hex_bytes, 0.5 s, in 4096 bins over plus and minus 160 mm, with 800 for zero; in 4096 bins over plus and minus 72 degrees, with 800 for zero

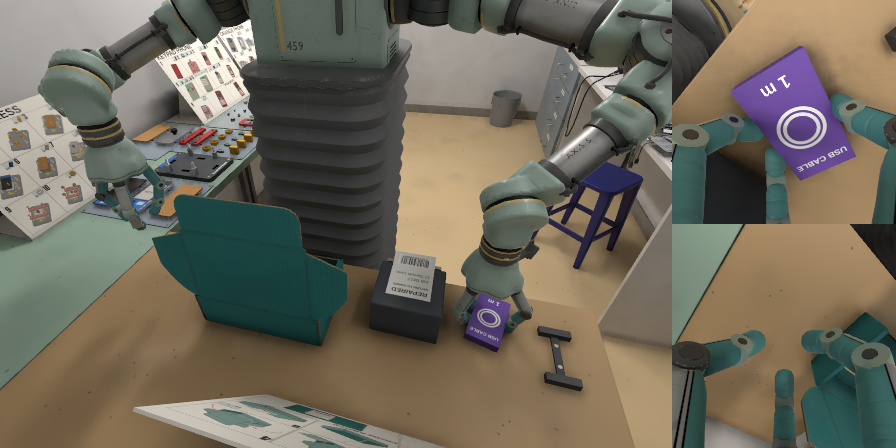R -382 379 542, -1 100 0, 99 1 -14, 36, tips 0 -26 146, 22 13 147, -22 13 146. L 237 541 419, 0 100 0, 86 0 -51, 48, tips 0 49 146, 15 -18 141, -15 -18 141. Base. Camera 555, -3 61 79, 100 4 0

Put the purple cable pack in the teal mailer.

800800800800800800BEC8008008008008008008008008007FE8006558008008009078009358519297298926D9728890800800800
